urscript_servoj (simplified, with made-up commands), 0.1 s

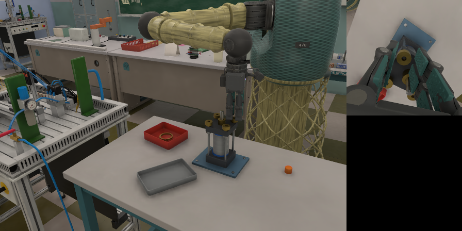R joints 92 58 87 111 -89 -89 149, 696 -283 192, 0 0 -100, 99 -11 0, 30. Torso joints 679. Base. Camera 1600 -281 607, -88 -21 -43, -21 98 -5
servoj([1.6015, 1.0119, 1.5254, 1.9345, -1.5607, -1.5454, 2.6045])
rq_move(186)
set_torso([0.679])
set_base([0.000, 0.000, 0.0000])

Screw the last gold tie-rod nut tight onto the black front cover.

servoj([1.6080, 1.0075, 1.5288, 1.9380, -1.5532, -1.5528, 2.2958])
set_base([0.000, 0.000, 0.0004])
